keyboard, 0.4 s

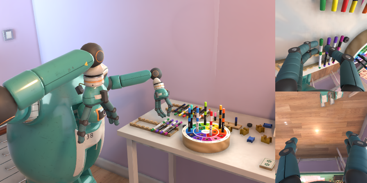R -143 430 893, 0 100 0, 60 1 80, 126, tips 0 -75 146, 12 74 147, -12 74 147. L 123 716 1636, 19 91 -37, 74 -38 -56, 16, tips 0 17 146, 12 -16 146, -12 -16 147. Base. Camera 764, -2 33 94, 100 5 0

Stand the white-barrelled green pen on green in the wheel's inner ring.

L> d3 f13 s5 x1
